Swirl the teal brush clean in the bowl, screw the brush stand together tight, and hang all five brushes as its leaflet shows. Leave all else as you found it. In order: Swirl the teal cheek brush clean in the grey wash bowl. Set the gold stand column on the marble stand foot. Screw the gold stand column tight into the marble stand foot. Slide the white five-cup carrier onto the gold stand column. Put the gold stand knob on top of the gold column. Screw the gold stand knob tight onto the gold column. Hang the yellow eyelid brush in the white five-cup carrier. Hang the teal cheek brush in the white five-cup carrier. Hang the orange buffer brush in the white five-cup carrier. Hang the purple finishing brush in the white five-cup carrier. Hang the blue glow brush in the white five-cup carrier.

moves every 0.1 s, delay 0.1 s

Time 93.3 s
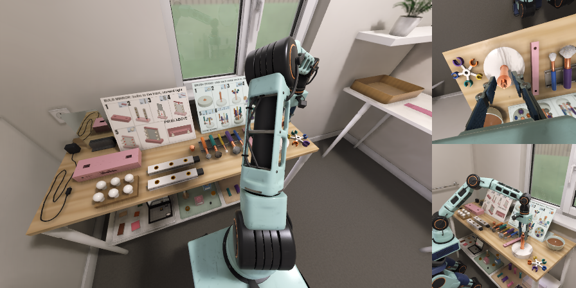C546 R585617397500600500414500449043e531526331 E482547

R500500500500446499500e509495494
R500499500500445499500
R500500500499445500500
R500500500500446500500
R500500500500446500500e508496494
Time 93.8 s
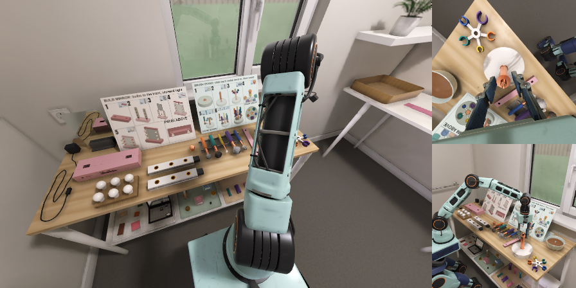C546 R584617397500600500500500400043e537523327 E482547

R500500499500449499500
R500500500500469500500
R500500500500490500500
hold
R500500500500500500474
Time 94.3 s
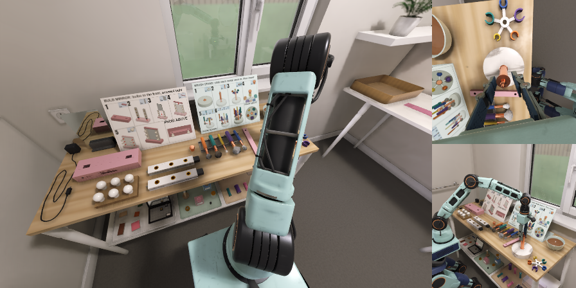C546 R585618397500600500547500412043e539522326 E482547

hold
R500500500
hold
hold
hold
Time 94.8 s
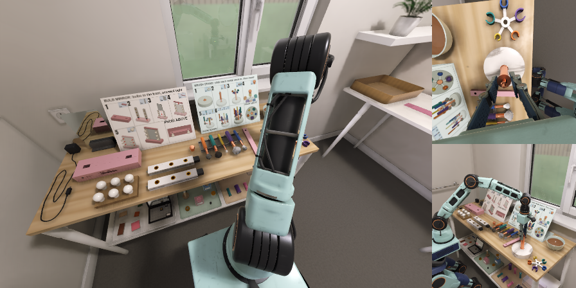C546 R584617397500600500547500412032e539522326 E482547

R500500499500504500500
R500500499500523500500
R500500499500544500500
R500500499500554500500
R500500499500555501500e488505507
